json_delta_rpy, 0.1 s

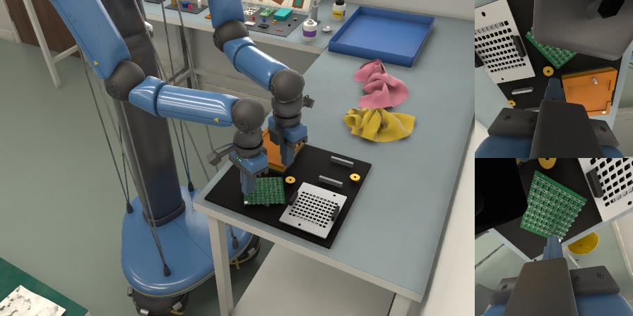R 476 -22 62, -2 -2 -100, 100 -7 -2, 0. L 483 109 83, 3 2 -100, -100 5 -2, 0. Base. Camera 1072 -511 822, -60 46 -65, 64 77 -5

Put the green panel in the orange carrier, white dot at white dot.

{"right": {"position": {"x": 11.7, "y": 1.8, "z": 0.5}, "rotation": {"roll": -0.3, "pitch": 0.7, "yaw": 10.1}}, "left": {"position": {"x": -10.2, "y": -15.0, "z": -0.8}, "rotation": {"roll": 0.0, "pitch": -0.6, "yaw": 9.1}}}
